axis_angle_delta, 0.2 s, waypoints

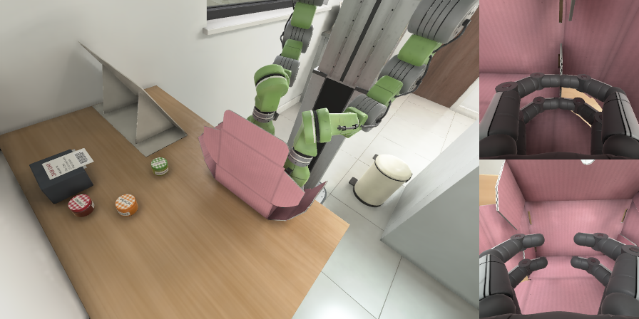R 508 -49 103, 5 0 -100, 1 100 0, 36, tips 18 -25 130, 18 26 131, -18 23 131, -18 -25 131. L 579 102 71, 26 -1 -96, 1 100 -1, 0, tips 18 6 128, 18 -4 128, -18 -5 130, -18 5 130. Base. Camera 981 202 619, -59 -37 -72, -63 77 11

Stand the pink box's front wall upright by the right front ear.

right position: -4.8 -5.2 2.0; rotation: -0.03 -1.00 0.01 16.3; gripper: 1.9; thumb: 0.0 0.7 0.0; index: 0.0 -1.1 0.0; middle: 0.0 -1.1 0.0; ring: 0.0 1.1 0.0
left position: 0.1 0.1 -1.4; rotation: 0.66 0.75 -0.01 0.1; thumb: 0.0 -1.8 -1.2; index: 0.0 2.7 -2.3; middle: 0.0 2.9 -2.5; ring: 0.0 -2.8 -2.5
base: 0.0 0.0 0.0
